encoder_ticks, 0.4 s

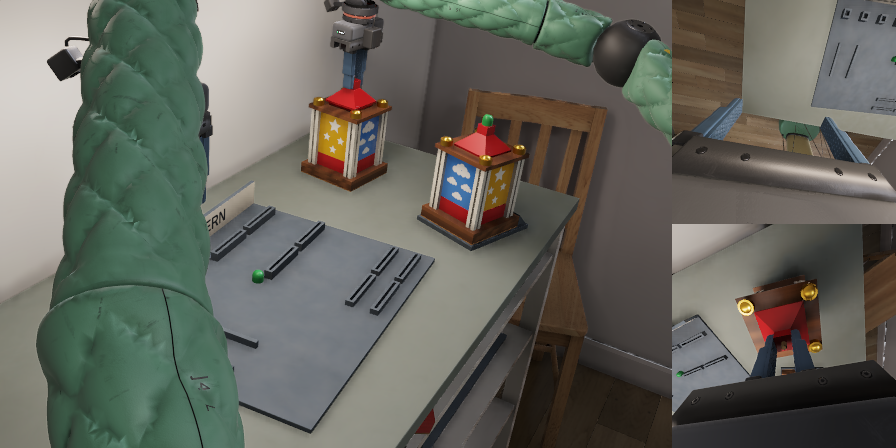R joints 107 46 -99 66 -81 98 26, 942 -475 202, 0 0 -100, -10 -99 0, 21. L joints 118 59 -90 105 111 -109 49, 687 361 340, 0 0 -100, 0 -100 0, 110. Torso joints 530. Base. Camera 216 852 709, 42 -77 -48, -85 -52 8
3269,2575,923,2804,1130,3160,2340,21,3395,2724,1023,3237,3306,804,2602,110,530,0,0,2048

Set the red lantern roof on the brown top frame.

3263,2578,923,2808,1128,3153,2341,17,3395,2723,1023,3237,3306,805,2602,110,530,0,0,2048
